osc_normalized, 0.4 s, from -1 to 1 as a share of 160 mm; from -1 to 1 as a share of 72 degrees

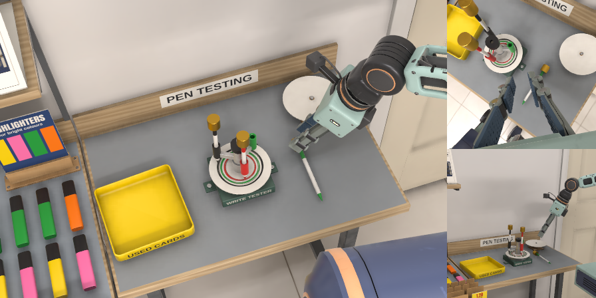R 509 55 155, 28 34 -90, 77 -63 0, 28. Base. Camera -150 302 1159, 55 -8 -83, -23 -97 -6

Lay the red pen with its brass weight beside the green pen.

[-0.044, 0.017, 0.123, 0.136, -0.091, 0.157, 0.59, 0.000, 0.000, 0.000]
